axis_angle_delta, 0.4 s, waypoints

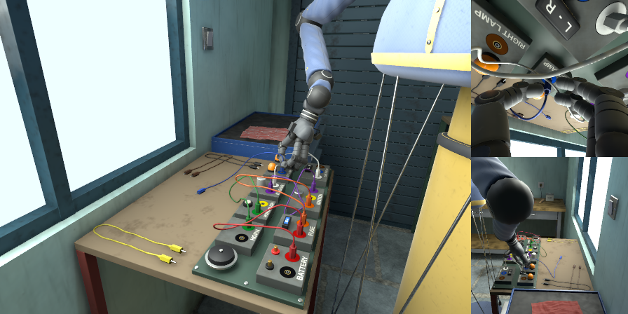R 328 -329 64, 40 5 -91, -18 98 -3, 18, tips 0 -21 159, 15 19 160, -15 20 160. Base. Camera 600 581 453, -10 -93 -36, -99 10 1

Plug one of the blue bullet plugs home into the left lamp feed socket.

position: 0.1 0.3 1.1; rotation: 0.06 1.00 0.02 20.3; gripper: 1.9; thumb: 0.0 0.0 0.0; index: 0.0 0.0 0.0; middle: 0.0 0.0 0.0
base: 0.0 0.0 0.0
